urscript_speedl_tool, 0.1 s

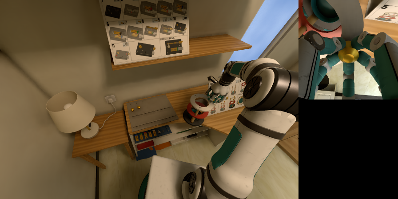R 451 578 504, 0 100 0, 88 0 -48, 23, tips 0 -20 146, 19 -6 146, 11 16 146, -10 16 146, -18 -6 146. Camera 817, 0 75 66, 100 0 0

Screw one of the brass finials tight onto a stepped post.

speedl(in_tool([0.000, 0.000, 0.000, 0.02, -0.02, 2.00]), a=5)
rq_move(242)
set_thumb([0.000, 0.000, 0.000])
set_index([0.000, 0.000, 0.000])
set_middle([0.000, 0.000, 0.000])
set_ring([0.000, 0.000, 0.000])
set_little([0.000, 0.000, 0.000])
